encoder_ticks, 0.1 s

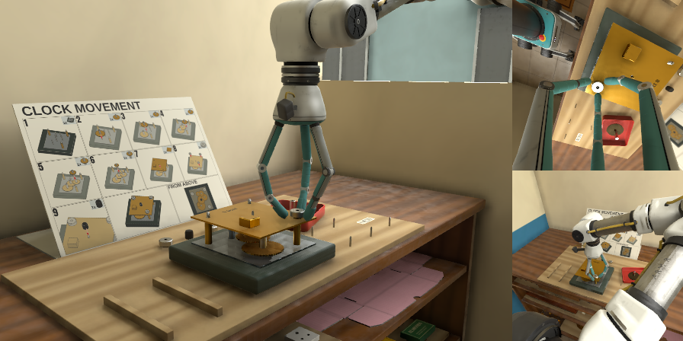R joints 129 29 -116 124 109 -68 93, 489 -39 101, 0 0 -100, 99 -14 0, 31, tips 0 -22 199, 19 11 200, -19 11 200. Torso joints 256. Base. Camera 31 577 320, 65 -73 -20, -75 -67 0
3519,2374,729,3463,3289,1277,3111,31,0,-22,199,19,11,200,-19,11,200,256,0,0,2048

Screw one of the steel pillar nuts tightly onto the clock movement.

3482,2391,767,3463,3269,1242,2694,31,0,-21,199,19,11,200,-19,11,200,256,0,0,2048
